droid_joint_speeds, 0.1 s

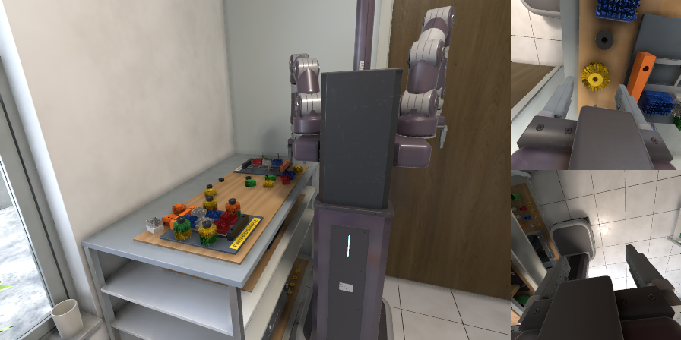R joints 20 6 28 126 0 20 -20, 307 -277 191, 0 0 -100, 0 -100 0, 94. L joints 23 30 36 108 1 7 151, 339 308 72, -1 0 -100, 8 100 0, 70. Torso joints 785. Base. Camera -1042 -30 494, 87 37 -31, 38 -92 -5

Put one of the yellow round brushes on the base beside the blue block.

[-0.01, 0.01, 0.00, -0.01, -0.01, 0.01, 0.01, 0.00, 0.00, 0.15, 0.04, -0.11, 0.00, -0.09, 0.00, 0.26, -0.001, 0.000, 0.000, 0.00]
